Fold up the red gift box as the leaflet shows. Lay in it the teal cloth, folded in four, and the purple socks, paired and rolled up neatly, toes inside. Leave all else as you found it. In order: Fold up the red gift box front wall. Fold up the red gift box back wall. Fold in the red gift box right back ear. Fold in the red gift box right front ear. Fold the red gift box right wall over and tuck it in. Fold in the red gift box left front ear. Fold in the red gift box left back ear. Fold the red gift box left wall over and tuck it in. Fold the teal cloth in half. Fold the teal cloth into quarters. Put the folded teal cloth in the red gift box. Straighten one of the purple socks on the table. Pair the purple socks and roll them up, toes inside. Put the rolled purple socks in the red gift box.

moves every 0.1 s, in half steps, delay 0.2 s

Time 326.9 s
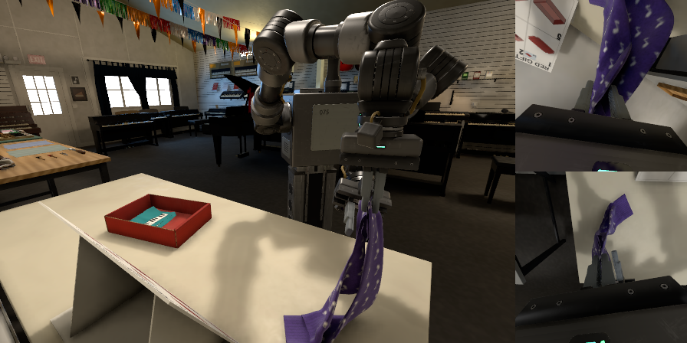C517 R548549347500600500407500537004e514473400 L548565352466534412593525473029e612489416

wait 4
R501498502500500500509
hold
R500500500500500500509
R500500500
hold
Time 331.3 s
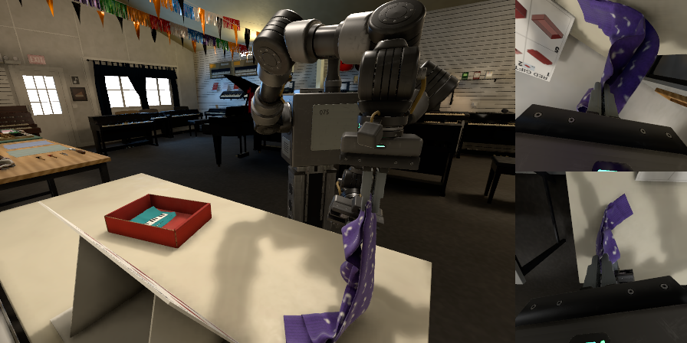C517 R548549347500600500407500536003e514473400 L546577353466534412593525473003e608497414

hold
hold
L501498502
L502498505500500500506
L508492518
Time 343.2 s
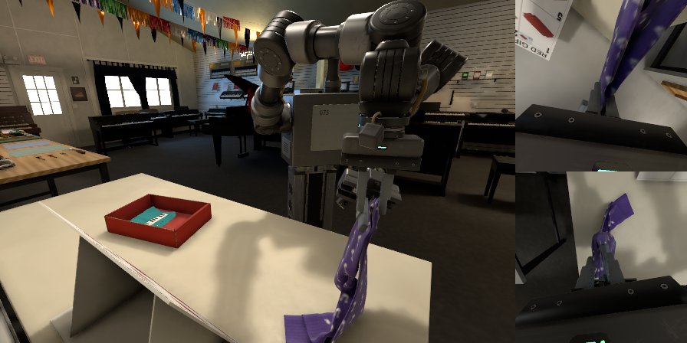C517 R549549347500600500407500536022e514474400 L547557343465531412592530475004e613485417

R501496502
R496482502
R491464500501500502507
R482450499
R471448504501500502518e500462524
R452460511e470462525
R438476517502500499506e446470520
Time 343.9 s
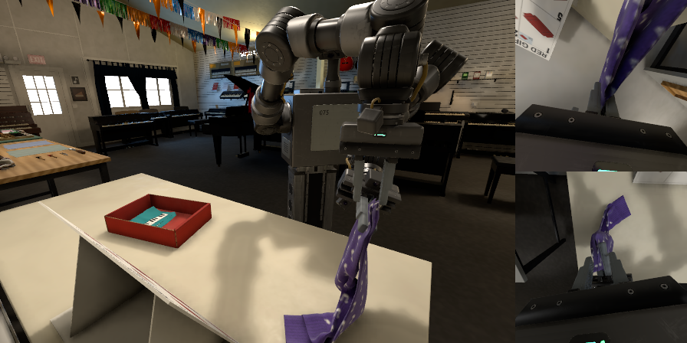C517 R546542347500600500407500536036e515469403 L547557343465531412592530475004e613485417

R436490518
R444494517500500500503
R457498513
R472498511
R487498506
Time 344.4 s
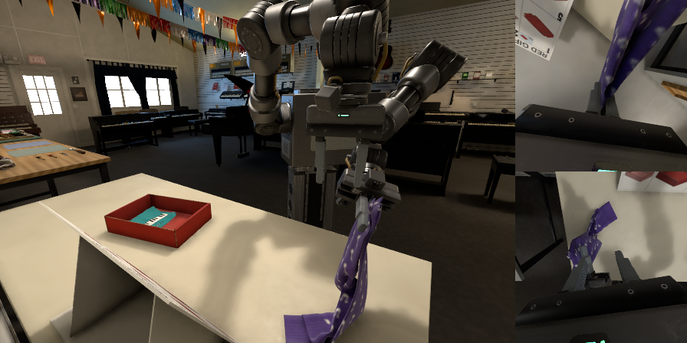C517 R532537350500600500407500536050e502463407 L546557343465531412592530475004e613485417

hold
hold
hold
L500500500
hold
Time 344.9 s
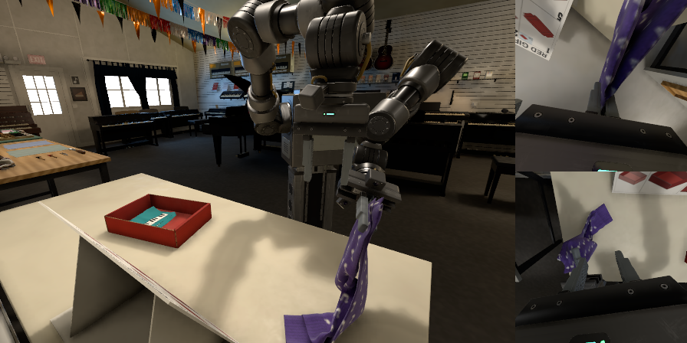C517 R529537351500600500407500536050e500463408 L546557343465531412592530475004e613485417

L500500500501498502500
R500500500500500500513 L500500500502496510500
L500500500506494519500
R500500500500500500526 L500500500511490528500
L500498500513488534500
R501500502500500500520 L500498500512488536500
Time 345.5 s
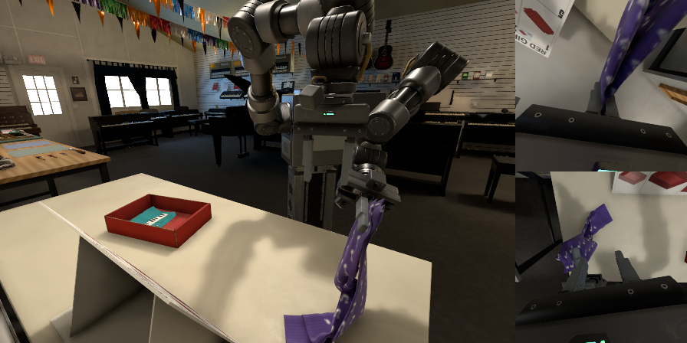C517 R529537351500600500407500536061e500463408 L546557343465531411590539479004e615487416

L500498500511488534500
R500500500500500500511 L501500502513488534500
L500500500514488535500
L500500500514488535500
L500500500514488535500
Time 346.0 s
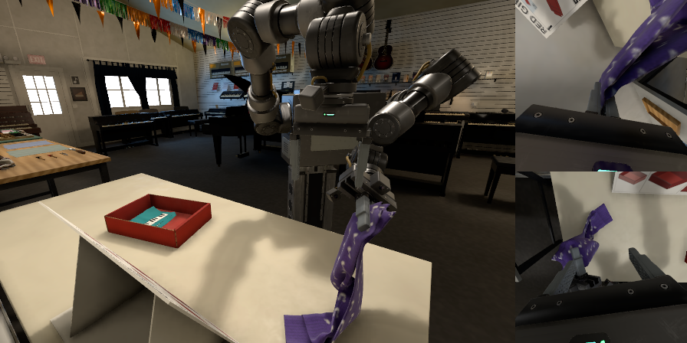C517 R529537351500600500407500536100e500463408 L546557343466531411575566494004e621493412

L501500502513488534500
L501500502511488534500
L500500500512488536500
L500500500514488535500
L500498500514488535500
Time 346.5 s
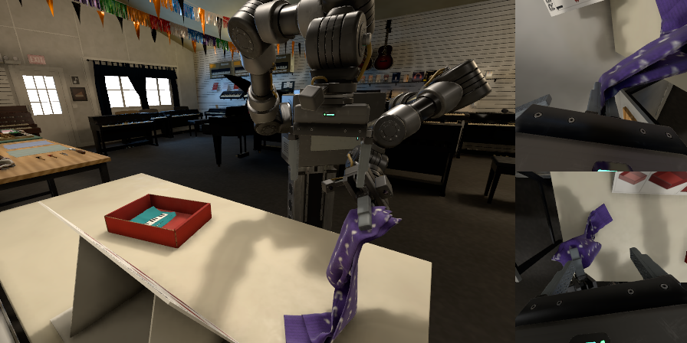C517 R529537351500600500407500536100e500463408 L546557343466531411552585510004e626500410

L501500502514488535500
L500500500514488535500
L500500500513488534500
L500500500511488534500
L500498500512488536500
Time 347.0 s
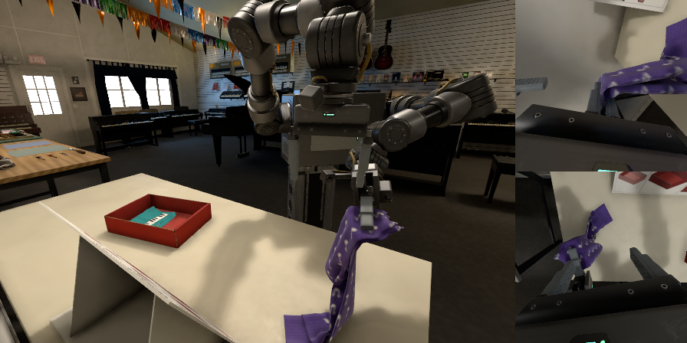C517 R529537351500600500407500536100e500463408 L546557343466531411522594525004e631507408

L501500502514488535500
L500500500514488535500
L500500500512488536500
L500500500512488536500e515540495
L501498502513490534500
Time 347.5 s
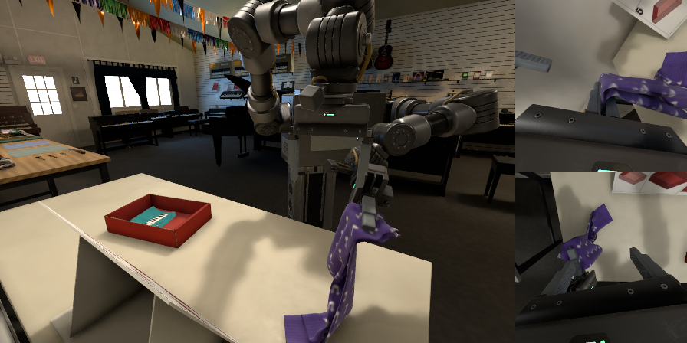C517 R529537351500600500407500536100e500463408 L546557343466531411489592537004e635516407

L501500502513488534500
R501498502 L500498500514488535500
L500500500514488535500
L500500500511488534500
L501500502511488534500
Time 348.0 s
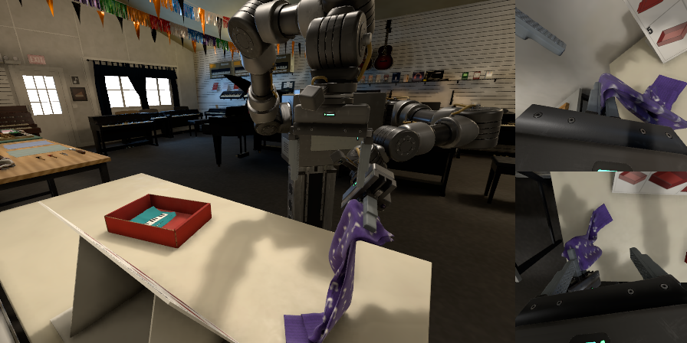C517 R529537351500600500407500536100e500463408 L546557343466531411458580544004e638525407

L500500500514488535500
R500500500 L500498500514488535500
L500500500514488535500
L500500500512488536500
L500500500512488536500
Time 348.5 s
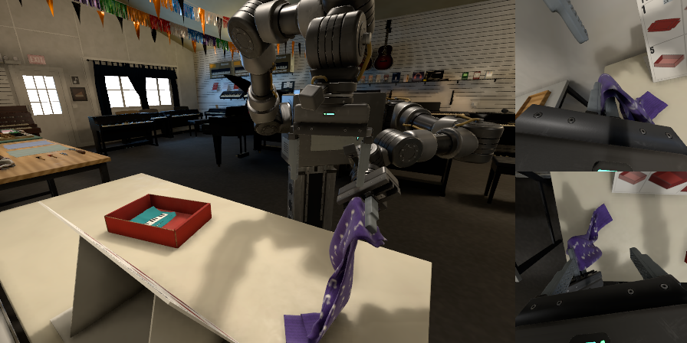C517 R529537351500600500407500536100e500463408 L546557343466531411433558546004e640534407

L501500502514488535500
L501498502513488534500
L500500500513488534500
L500500500514488535500
L500500500514488535500
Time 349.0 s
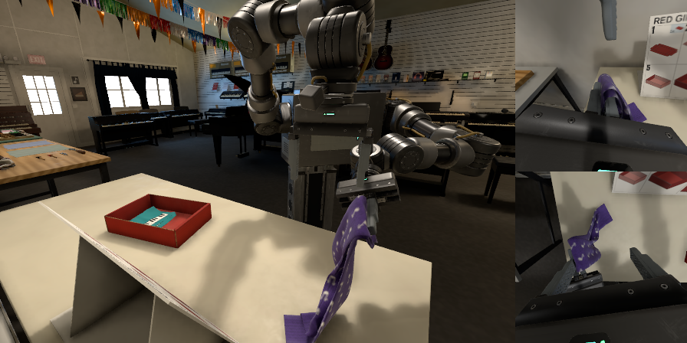C517 R529537351500600500407500536100e500463408 L546557343466531411414529543004e640542409

L500500500512488536500
L500498500511488534500e496536511
L501498502511488530500
L499500503509490525500
L498500501506494519500
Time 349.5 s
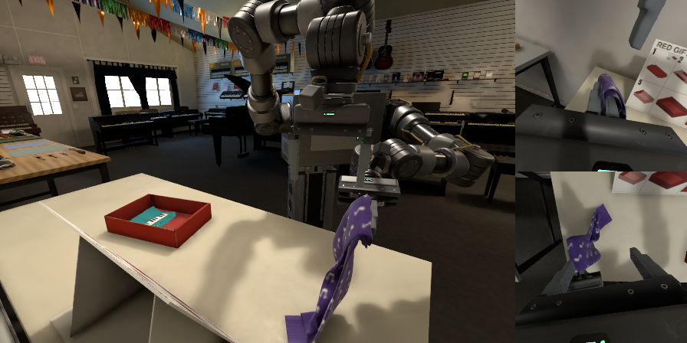C517 R529537351500600500407500536100e500463408 L546557343466531411406497535004e639551411

L500500500503496512500
L502498499502498505500
hold
hold
hold
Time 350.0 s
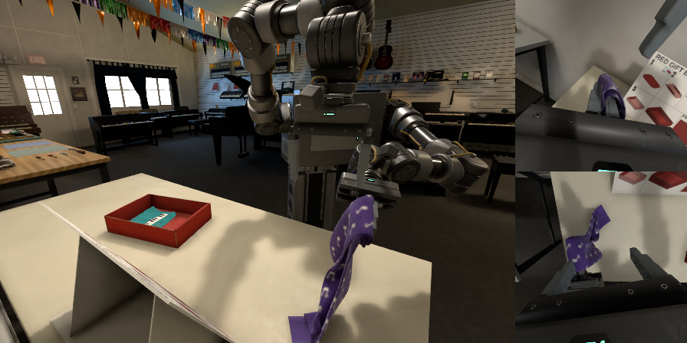C517 R529537351500600500407500536100e500463408 L546557343466531411406484531004e639553412

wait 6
L499500503504498509500
L499500503506496517500
L499500503509492525500
L501500502511490530500
L499500503513488534500
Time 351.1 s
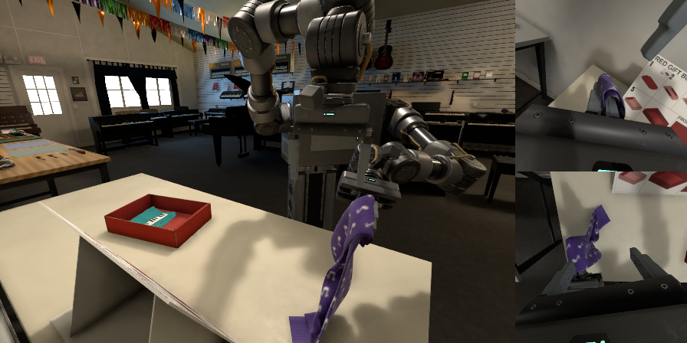C517 R529537351500600500407500536100e500463408 L546557343465531411407477528004e638555413

L499500503512488536500
L499498503511488534500
L501498502513488534500
L501498502514488535500
L503500501513488534500
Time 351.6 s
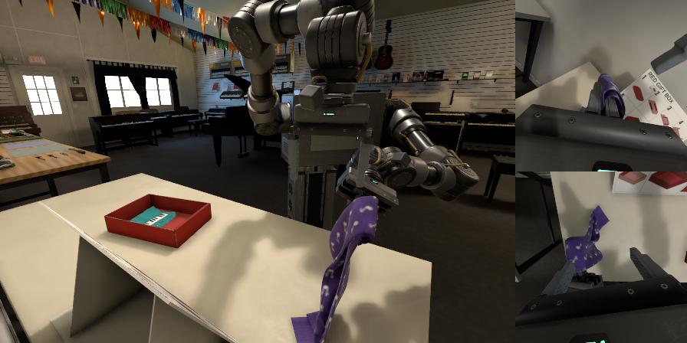C517 R529537351500600500407500536100e500463408 L546557344465530411416448515004e636562416

L503500501513488534500
L501500502511488534500
L500500504511488534500
L502500504513488534500
L502500504514488535500
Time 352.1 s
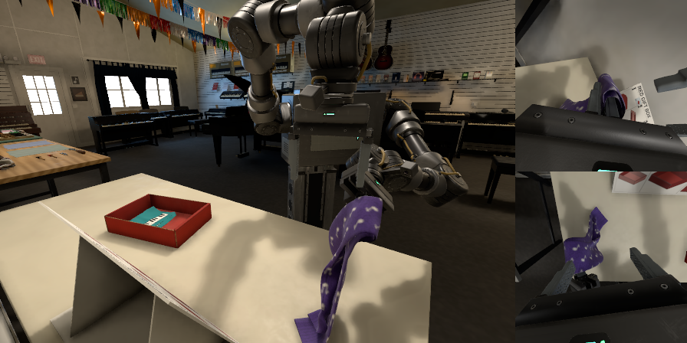C517 R529537351500600500407500536100e500463408 L546557344465530411434424500004e634568419

L501500502511488534500
L501500502511488534500
L501498502513488534500
L502498504514488535500
L500498504511488534500
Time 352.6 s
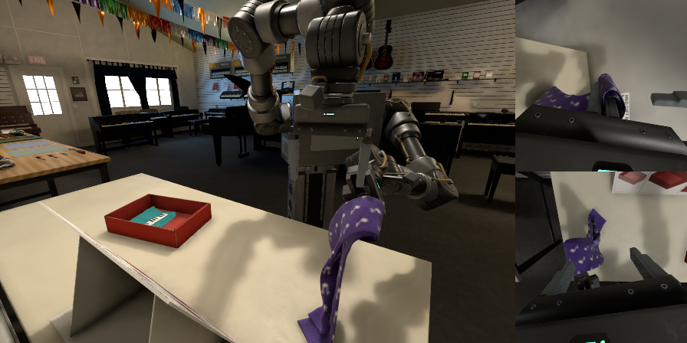C517 R529537351500600500407500536100e500463408 L547557344465530411461409485004e630573423

L502500504511488534500e480524520
L502500504511490534500
L502500505514490535500
L502498505511488534500
L502500504511488534500
